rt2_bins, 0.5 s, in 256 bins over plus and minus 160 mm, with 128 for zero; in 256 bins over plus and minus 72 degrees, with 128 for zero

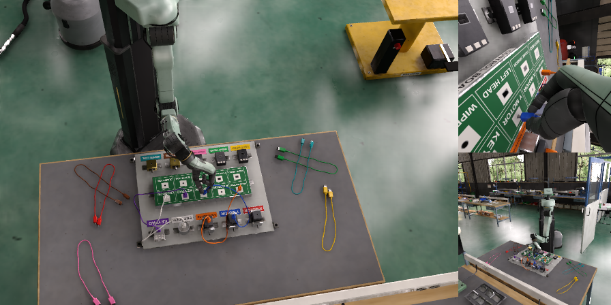R 569 -234 873, 49 -43 -76, 60 79 -6, 0, tips 17 43 149, 23 69 151, 8 54 75, -13 51 67. Base. Camera 1108 -893 2754, -27 40 -87, 74 67 8

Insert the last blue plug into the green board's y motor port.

0 128 128 127 128 128 128 255 128 128 128 128 128 128 128 128 128 128 128 128 128 128 128
